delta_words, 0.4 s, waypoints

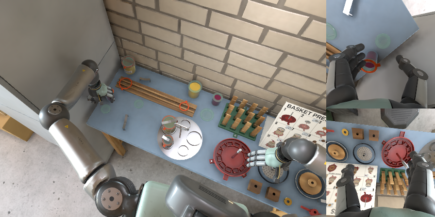R 421 1023 205, 0 100 -1, -97 0 24, 126, tips 0 -75 145, 23 74 147, 0 74 147, -23 74 147. L -343 1183 589, 0 100 -1, -96 0 -27, 74, tips 0 47 145, 23 -45 147, 0 -45 147, -23 -45 147. Base. Camera 1291, -1 91 41, 100 1 0

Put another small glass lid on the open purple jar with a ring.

R right 0 tipaway 0 L left 3 down 28 near 15 cw 16 close 3t500498500i500502500m500501500r500500500 B500500500
